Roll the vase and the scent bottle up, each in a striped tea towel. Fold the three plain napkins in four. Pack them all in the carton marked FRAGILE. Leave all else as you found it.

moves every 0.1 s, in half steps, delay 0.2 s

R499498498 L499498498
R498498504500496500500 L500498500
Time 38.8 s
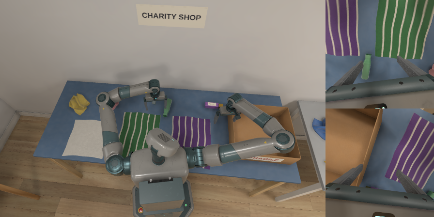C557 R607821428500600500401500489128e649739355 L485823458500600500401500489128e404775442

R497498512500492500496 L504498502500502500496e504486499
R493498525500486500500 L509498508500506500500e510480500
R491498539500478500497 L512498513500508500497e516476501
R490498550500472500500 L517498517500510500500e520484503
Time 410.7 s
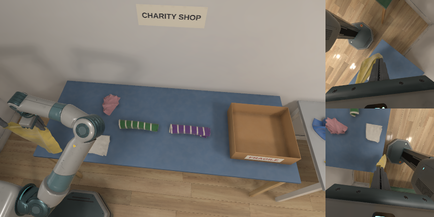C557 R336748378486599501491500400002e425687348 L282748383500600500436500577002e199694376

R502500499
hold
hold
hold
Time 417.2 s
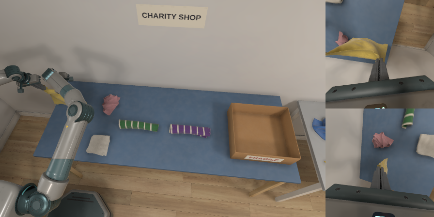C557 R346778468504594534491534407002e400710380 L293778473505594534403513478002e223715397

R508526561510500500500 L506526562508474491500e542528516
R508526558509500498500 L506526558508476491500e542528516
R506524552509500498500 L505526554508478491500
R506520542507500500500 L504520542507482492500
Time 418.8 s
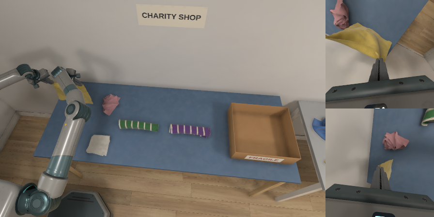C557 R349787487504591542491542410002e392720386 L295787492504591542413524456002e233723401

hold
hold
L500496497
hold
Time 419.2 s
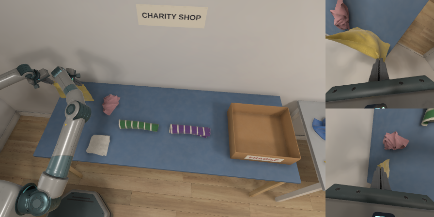C557 R349787487504591542491542410002e392720386 L295787492504591542413524456002e233723401

hold
hold
hold
hold
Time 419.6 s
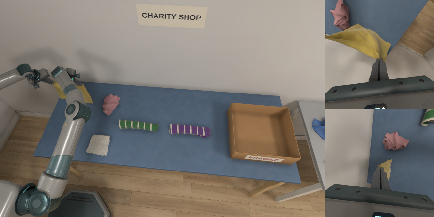C557 R349787487504591542491542410002e392720386 L295787492504591542413524456002e233723401

hold
hold
hold
hold
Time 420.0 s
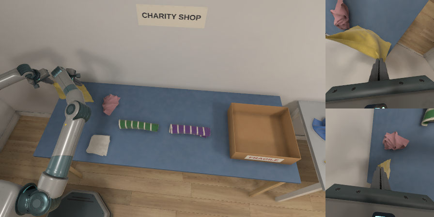C557 R349787487504591542491542410002e392720386 L295787492504591542413524456002e233723401

hold
hold
hold
hold
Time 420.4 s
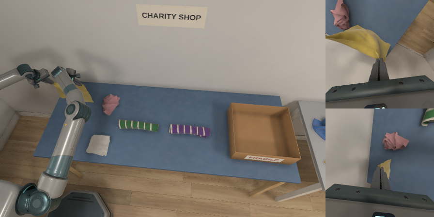C557 R349787487504591542491542410002e392720386 L295787492504591542413524456002e233723401

hold
hold
hold
hold
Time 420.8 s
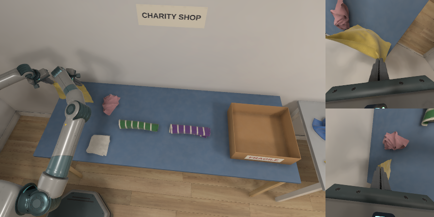C557 R349787487504591542491542410002e392720386 L295787492504591542413524456002e233723401

hold
hold
hold
hold
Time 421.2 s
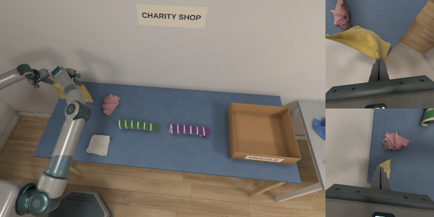C557 R349787487504591542491542410002e392720386 L295787492504591542413524456002e233723401

hold
R500496487 L498498487
R498496474498500501500 L497496475497500500500
R498494457496500501500 L495494456496500501500
R494492442491500502500 L494492442493500500500
R493492430490500500500e522482486 L493492430491500502500e476484491
R494494425488500501500e524480485 L493492426488500501500e477482489
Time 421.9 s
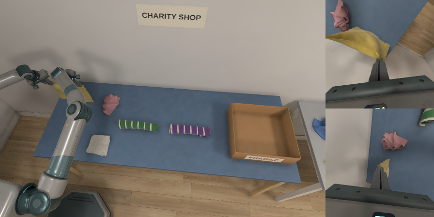C557 R349787483504591541491541409002e395718385 L295787488504591541413523456002e231722401

R493494423488500501500e524480485 L490494423488500501500e474482489
R495494422488500501500e524486485 L492492422488500501500
R493494423488498501500e524486485 L493494423488500501500
R493494423488500501500e523486483 L493494423488500501500
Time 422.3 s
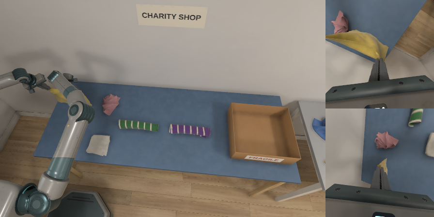C557 R347786469504594535491535407002e402713380 L293785474503593535413520455002e223717397

R493494423488500501500e521488485 L493494423488500501500
R495496422488500501500e521490485 L492496422488500501500
R493496420488500501500e519490486 L492494422487500500500
R493496423488500501500e518490487 L492494422488500501500
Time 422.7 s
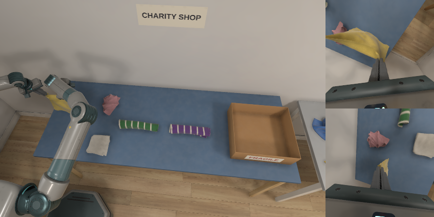C557 R346785455503596529491529405002e407709377 L292785460503596529413517454002e217714395

R493496423488500501500e518490487 L492496422488500501500
R493498423488500501500 L493498423488500501500
R495498422488500501500 L493498423488500501500
R493498420488500501500 L493498423488500501500
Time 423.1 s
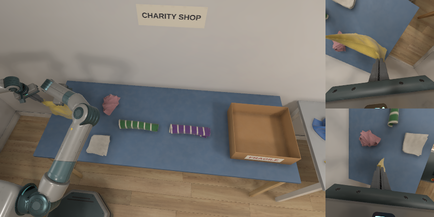C557 R345784441502597523490523403002e411706373 L291784446502597523413513453002e212712392

R493498420488500501500 L493498423491498502500
R493498423491500502500e513492488 L493498423491500502500
R493498423491500502500e512488486 L492500422491500502500
R493498423491500502500e512488486 L492500422490500500500
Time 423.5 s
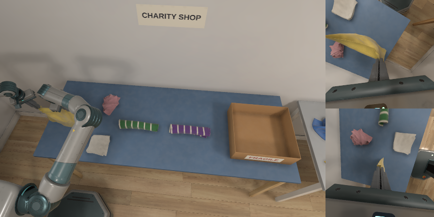C557 R344784427502599517490517402002e414705370 L289784433502598517413510452002e209710390

R493500423491500502500e512494489 L493498423490500500500
R493500423490500500500e512494489 L493498423491500502500e490488490
R496500424490500500500e510494490 L493500423491500502500e493490490
R495500422491500502500e510494490 L493500423491500502500e491490492
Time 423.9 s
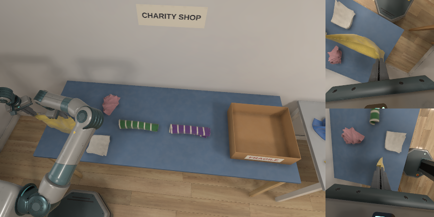C557 R343785414501599513490513401002e417702367 L288784419502599512413507451002e205708388

R493500423491500502500e510494490 L493500423491500502500
R493500423491498502500e506494491 L493500423491500502500
R493500423491500502500 L493502423491500502500
R494500425491500502500 L493502426491500502500
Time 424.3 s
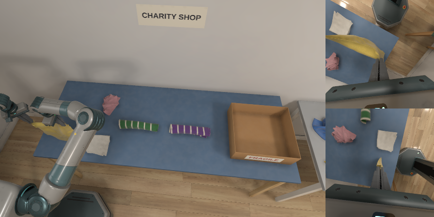C557 R342785400500600508490508401002e419700365 L287785406501600508413504451002e203706386

R495502426491500502500 L494500428493500500500
R494502432493500500500 L494500432493500500500
R496502444493500500500 L494500445493500500500
R496500458 L495500459
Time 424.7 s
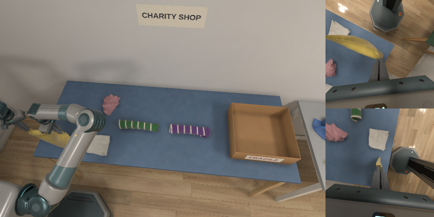C557 R341785387500600503490503401002e421699363 L286785392500600503413502451002e202705385

R498500477 L498500477
hold
hold
hold
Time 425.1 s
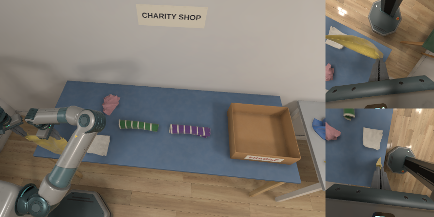C557 R340785381500600501490501400002e421699362 L285785386500600500413500451002e201705384

hold
hold
hold
hold
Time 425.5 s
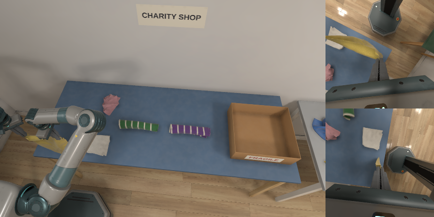C557 R340786381500600500490500400002e421699362 L285785386500600500413500451002e201705384

hold
hold
hold
hold
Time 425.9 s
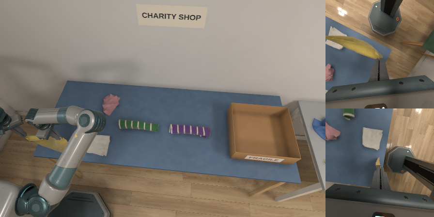C557 R340786381500600501490500400002e421699362 L285785386500600500413500451002e201705384

hold
hold
hold
hold
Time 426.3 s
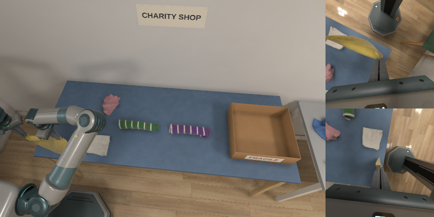C557 R340786381500600501490500400002e421699362 L285785386500600500413500451002e201705384

hold
hold
hold
hold
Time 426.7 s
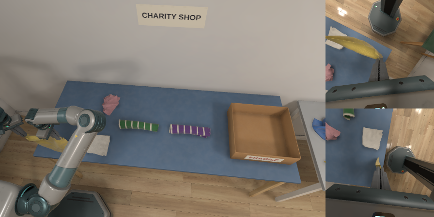C557 R340786381500600501490500400002e421699362 L285785386500600500413500451002e201705384

hold
hold
hold
hold
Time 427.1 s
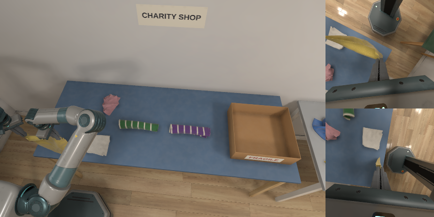C557 R340786381500600501490500400002e421699362 L285785386500600500413500451002e201705384

hold
hold
hold
hold
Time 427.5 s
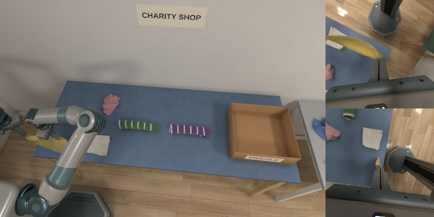C557 R340786381500600501490500400002e421699362 L285785386500600500413500451002e201705384

hold
hold
hold
hold
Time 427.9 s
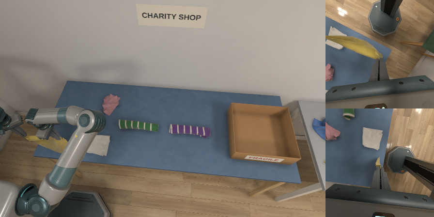C557 R340786381500600501490500400002e421699362 L285785386500600500413500451002e201705384

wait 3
Re496500498 Le500502497
Re496504495 Le501506494
R500496497e498512494 L500496497e500510493
Re500518493 Le500516493
Re500522490 Le498520491
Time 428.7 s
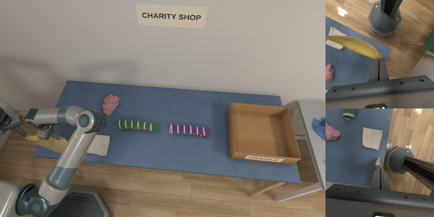C557 R340786380500600500490500400002e421699361 L285786386500600500413500451002e201705383

Re500524490 Le497524490
Re499528488 Le499526488
Re499530488 Le499528488
Re499532488 Le500528487
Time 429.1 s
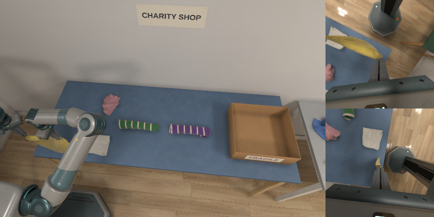C557 R340786381500600501490500400002e421702359 L285785386500600500413500451002e201708382

Re496532488 Le502528489
Re496532488 Le502530489
Re496532488 Le502532489
Re494534489 Le500532490
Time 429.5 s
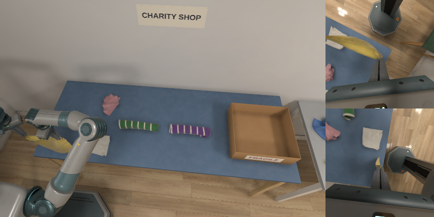C557 R340785381500600501490501400002e421708356 L285785386500600500413500451002e201714379

Re494534489 Le502530489
Re494532489 Le503530488
Re493532490 Le504532489
Re494530492 L499500498e504528492
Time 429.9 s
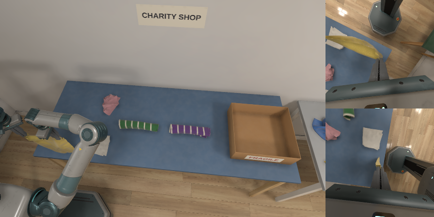C557 R340785381500600501490500400002e421714353 L285785386500600500413500451002e201719376

R498500497e495526496 Le502524493
Re496520498 Le504520495
L500500497
R500500497e497512500 Le503512500
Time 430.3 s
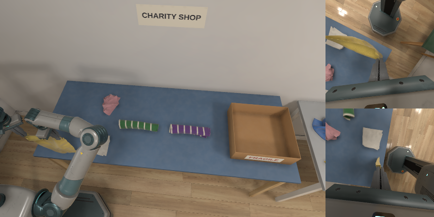C557 R340785380500600501490500400002e420718351 L285785386500600500413500451002e201723374

hold
hold
hold
hold
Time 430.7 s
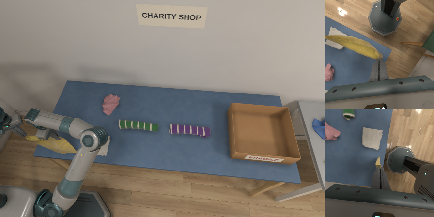C557 R340785380500600501490501400002e420719351 L285785386500600500413500451002e201724374

R500508500497500500500 L500508500
R501518504494500499500 L501518504
R502532513492500499500 L500532513500498500500
R501540522490500500500 L500540520
R503542530490500500500 L503544530
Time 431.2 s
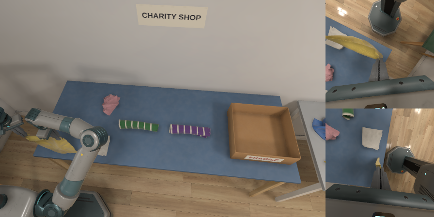C557 R340788381500600498490498400002e419721353 L285787386500600500413500451002e201726375

R503540538491500502500 L503542538
R505540544493500500500e492532533 L504538546500500500500
R506538548493500500500e489532533 L506538548
R506538548494500502500e488532531 L506538548
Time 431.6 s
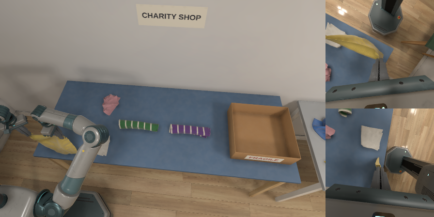C557 R341795387500600492490492401002e418727359 L285795393500600500413500450002e202731379

R506540548496500501500 L506538548
R504540546496500501500 L504540546
R504540546 L504540546
R504540546496500501500 L504542546e513526520
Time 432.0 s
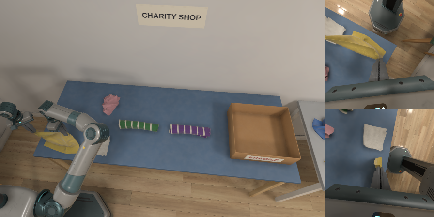C557 R342803397499599488490488401002e416733365 L287803402500600499413500450002e204736384

R504540546496500501500 L504540546
R506540545496500501500 L504540546
R504542546497500500500 L504540546
R504542546497500500500e480528527 L504542546
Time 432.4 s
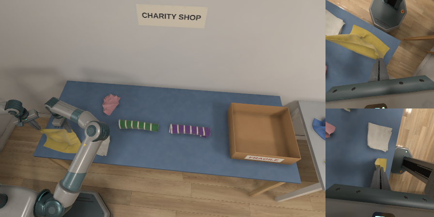C557 R342810405499599484491484402002e414739370 L287810411500600499413499450002e206741387

R504542546497500500500 L503542545
R506540545497500500500 L503542545
R505542544497500500500 L504540546
R506540545497500502500 L504542546
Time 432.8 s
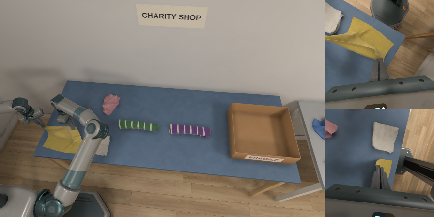C557 R343818414499598482491482402002e410745375 L288818420500600499413499450002e209746391

R504542546497500502500 L504540546
R504542546 L503542545
R506542545497500500500 L504540546
R505540544497500500500e466536528 L503542545e526528518
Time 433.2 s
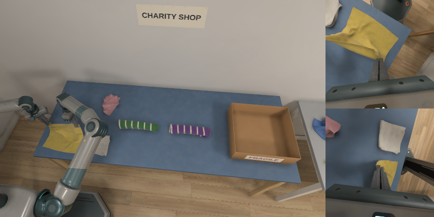C557 R344826423498598479491479403002e407752380 L289826428500600499413500450002e212752394

R505542544497500500500e463536527 L506540545
R506542545497500500500e462538526 L506542545
R506542545497500500500 L504542546
R506540545497500500500 L503542545
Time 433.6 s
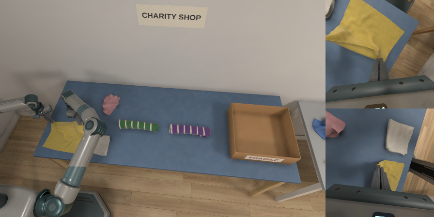C557 R345834432498597477491477403002e401758384 L290834437500600499413500450002e216757397

R504540546497500500500 L503540545
R504540546497500500500 L503540545
R505542544497500500500 L504540546
R506542545497500500500 L504540546
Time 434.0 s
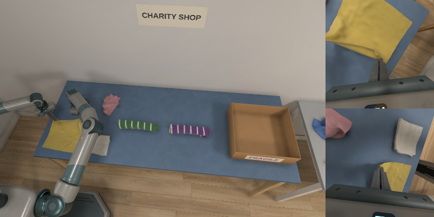C557 R346842441498597474491474404002e394766388 L290842446500600499413500450002e220763400

R506540545496500501500 L504540546
R505538544496500501500 L506538542
R504534539496500501500 L504534539e538528511
R503528530 L503526530
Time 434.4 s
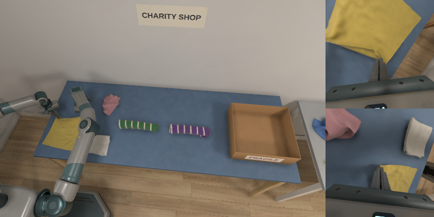C557 R347849449497596471491471405002e383775392 L291850455500600499413500450002e226769403

R503518520499500498500 L502518523
R502510509
hold
hold
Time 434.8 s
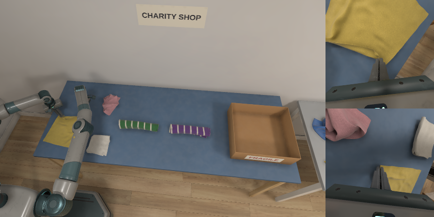C557 R347854456497595469491469405002e372782394 L292855461500600499413500450002e230772404

hold
hold
hold
R501498492
R500496490
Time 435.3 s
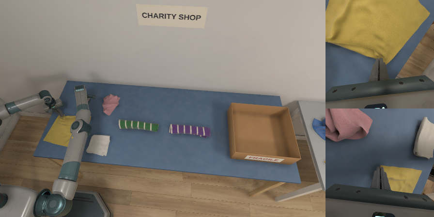C557 R347855456498595469491469405002e371782394 L292855461500600500413500450002e230772404

hold
hold
hold
L500496500500500500518
